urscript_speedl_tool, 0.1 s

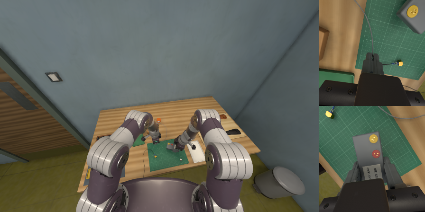R 124 814 380, -30 95 7, 25 1 97, 49. L -29 815 421, 5 100 2, 24 0 -97, 3. Base. Camera 877, 0 69 72, 100 0 0

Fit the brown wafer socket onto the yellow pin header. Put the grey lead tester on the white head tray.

speedl(in_tool([0.060, 0.000, -0.083, 0.08, 0.19, -0.34]), a=5) # right
rq_move(149) # right
speedl(in_tool([-0.018, -0.114, -0.123, 0.47, 0.07, 0.03]), a=5) # left
rq_move(255) # left
set_base([0.000, 0.000, 0.00])
